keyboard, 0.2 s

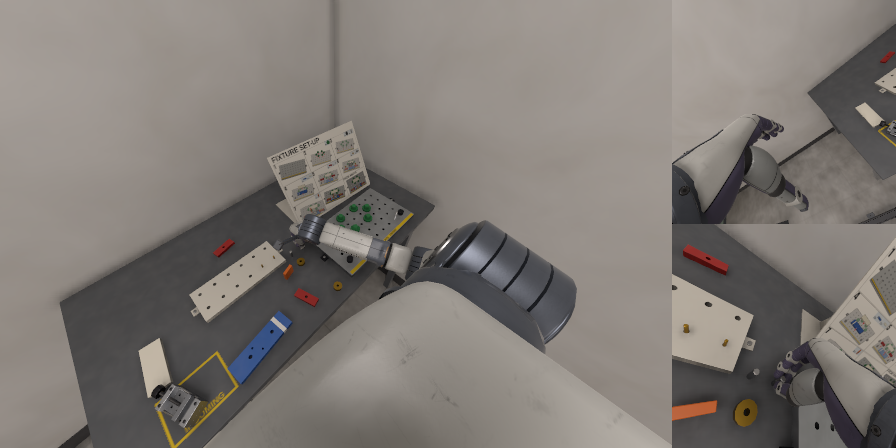R -131 691 476, 0 100 0, -51 0 86, 1, tips 15 40 124, 24 56 125, 6 55 125, -10 42 56, -22 41 51. L -561 238 -238, 0 100 0, 71 0 -71, 96, tips 15 12 123, 21 -106 124, 4 -106 125, -13 -107 122, -28 -104 102. Base. Head -45 50. Camera 723, 0 77 64, 100 0 0

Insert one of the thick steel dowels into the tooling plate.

R> r10 w1 x1
